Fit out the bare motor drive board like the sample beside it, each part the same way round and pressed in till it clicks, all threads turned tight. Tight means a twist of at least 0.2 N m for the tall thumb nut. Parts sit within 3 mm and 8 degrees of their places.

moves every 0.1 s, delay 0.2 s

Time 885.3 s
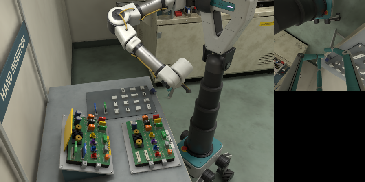C538 R542706519495581558404512475033t500515690i523514700m477513700e479610521

R489499512515461483500e511500481
R489498510515463484500e511500482
R489497509516466484500e510498483
R489497507516469485500
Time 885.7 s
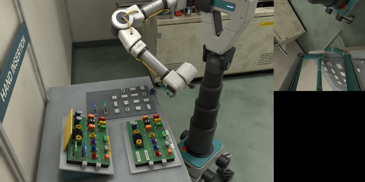C538 R538706524481574564429535439033t500515690i523514700m477513700e483610514

R489496507516471486500
R490496505515474487500
R491496505514476488500e508498488
R492496504514478489500e508498488
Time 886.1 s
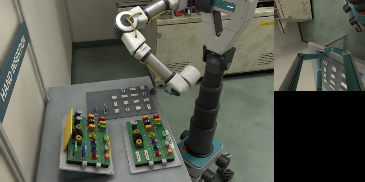C538 R533705527469567568462556427033t500515690i523514700m477513700e486610509

R493496503513481490500e508498489
R494496502512483491500e507499491
R494496502511485492500e506500493
R495496502509487494500e504498494
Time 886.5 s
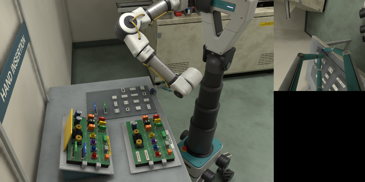C538 R529704528460561569489571430033t500515690i523514700m477513700e489610505

R496497501508490495500e504499495
R497497501506492496500
R499498500505494497500
R500498501
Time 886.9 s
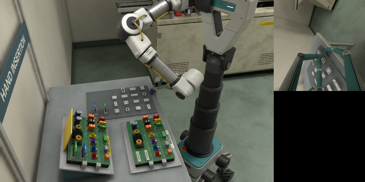C538 R526702529454556568504579438033t500515690i523514700m477513700e491610502

R501499500502498499500
R501499500
R501499500
hold
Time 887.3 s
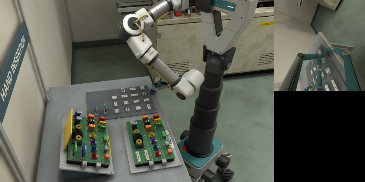C538 R525702529452555568510581442033t500515690i523514700m477513700e492610501

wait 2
R500511502
R499523503
R498530504
R498528503
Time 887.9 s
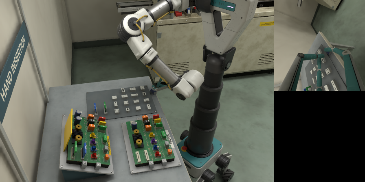C538 R525704529452555569510581442033t500515690i523514700m477513700e492610501

R499519503
hold
hold
hold
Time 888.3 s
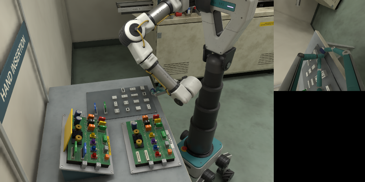C538 R524712530452554569510581443033t500515690i523514700m477513700e494616502

hold
Rt500502498
Rt500504497
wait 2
Rt500501499
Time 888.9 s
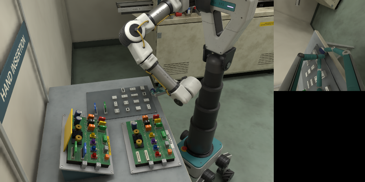C538 R524712530452555568510581443035t500518688i523514700m477513700e494617502

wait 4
R500504501
R499508503
R498512505500501500500
R498512505499501500500
R498511505
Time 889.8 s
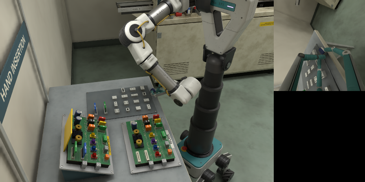C538 R524714531452555568510581443036t500519687i523514700m477513700e494617502

R499508504
R500505502
R501502501
hold
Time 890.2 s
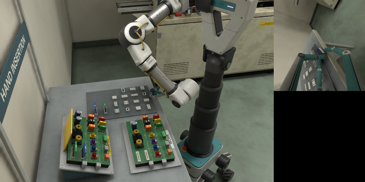C538 R523717532452555569510581442036t500519687i523514700m477513700e493619503

hold
hold
Ri494496500m506497500
hold
Ri494496500m506497500
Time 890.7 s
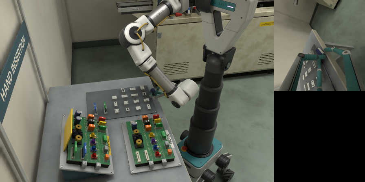C538 R523718532452555568510581442036t500519687i523514700m477513700e493620504

Ri495497499m506497499
Ri493496499m507496499
Ri492496498
Ri491497498m507497499
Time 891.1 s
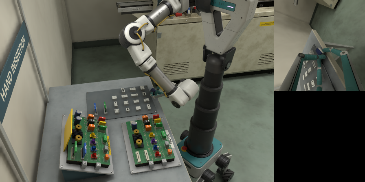C538 R523718532452555568510581442027t500519687i518509700m483510700e493620504

Ri489498498m509498499
Ri488500497m511499498
Ri487501497m513500497
hold
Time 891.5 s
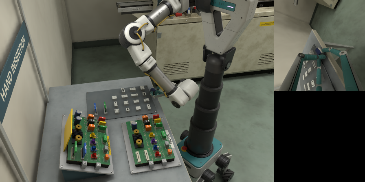C538 R523718532452555568510581442025t500519687i516507700m483508701e493620504

hold
R501495500
R501491500
R501488500
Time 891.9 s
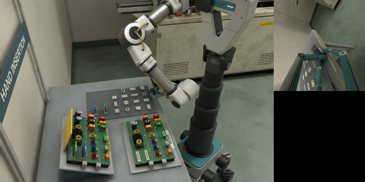C538 R523718532452555568510581442025t500519687i515509700m483509701e493620504

R502487500
hold
R501494500
hold
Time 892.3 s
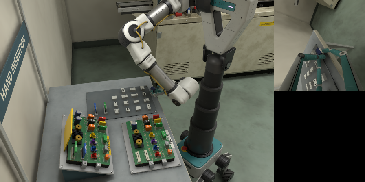C538 R523715532452555568510581442025t500519687i516509700m483509701e493618504

hold
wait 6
R500485497498500500500
R497472492494500499500
R490468480486501496500
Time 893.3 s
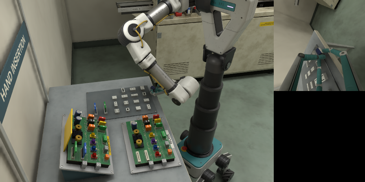C538 R523714532452555568510581442025t500519687i516509700m483509701e492617504

R483474468477501494500
R478480460471501492500
R475483456467501491500
R475484455466502490500
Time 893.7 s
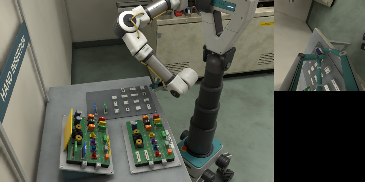C538 R520707527455565561512572432025t500519687i516509700m483509701e487606507

R474484454466502490500
R474485454466502490500
R474486454467502489500
R474486455467502489500
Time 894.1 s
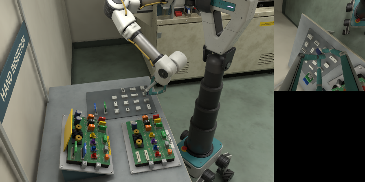C538 R512704511464587534517542411025t500519687i516509700m483509701e476590524

R474487455467503488500
R474488455466503488500
R474488455466503487500e496506578
R473489456467502487500
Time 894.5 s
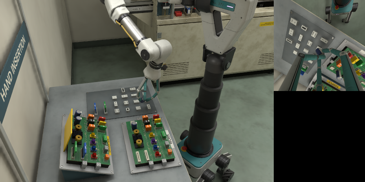C538 R506701496475597505518510402025t500519687i516509700m483509701e469584548

R474491457468502487500
R476498462472502488500
R480506469476502490500
R488517480484501494500
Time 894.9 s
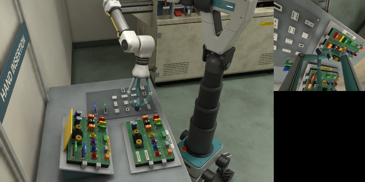C538 R497697477492594467512468406025t500519687i516509700m483509701e467587570

R495523489
R500519496
R501511498
R502504500
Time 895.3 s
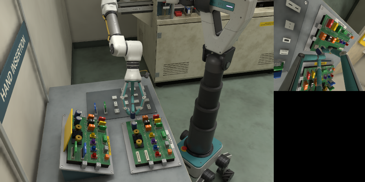C538 R492701468499586448507449415025t500519687i515509700m483509701e468594578

hold
hold
hold
hold
